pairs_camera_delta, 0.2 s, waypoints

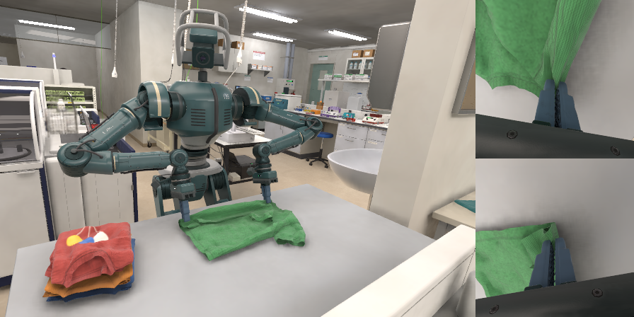R -180 205 918, 13 99 3, -54 5 84, 4. L 124 174 1111, 12 99 1, -55 6 84, 3. Base. Camera 1292, 6 -96 -27

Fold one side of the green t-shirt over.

R: position x=-2 y=+3 z=+3 rotation rx=+0.5 ry=+0.1 rz=-0.1 grip=+2 | L: position x=-3 y=+3 z=+3 rotation rx=+0.3 ry=+0.0 rz=+0.2 grip=-3 | base forward=+0 left=+0 turn_left=+0.0
